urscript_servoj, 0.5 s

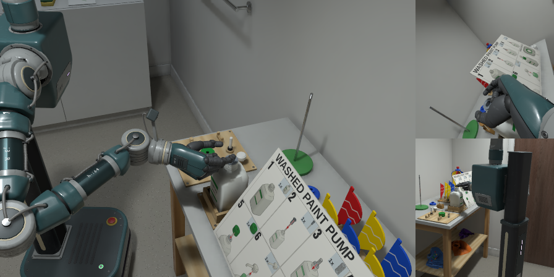R joints 20 64 -37 129 -17 -58 164, 568 -221 202, 84 51 -17, 52 -85 2, 25, tips 15 19 124, 15 75 125, 7 43 71, -10 41 62, -22 40 56. Torso joints 616. Base. Camera 499 -914 816, 3 77 -64, 100 -1 4
servoj([0.3527, 1.1201, -0.6491, 2.2511, -0.2949, -1.0068, 2.8563])
rq_move(189)
set_thumb([0.015, 0.019, 0.124])
set_index([0.015, 0.075, 0.125])
set_middle([0.007, 0.043, 0.071])
set_ring([-0.010, 0.041, 0.062])
set_little([-0.022, 0.040, 0.056])
set_torso([0.616])
set_base([0.000, 0.000, 0.0000])

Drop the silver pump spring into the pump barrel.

servoj([0.5571, 1.1546, -0.7506, 2.3686, 0.0788, -1.1455, 2.4149])
rq_move(188)
set_middle([0.007, 0.044, 0.074])
set_ring([-0.010, 0.040, 0.065])
set_little([-0.022, 0.040, 0.058])
set_base([0.000, 0.000, -0.0001])
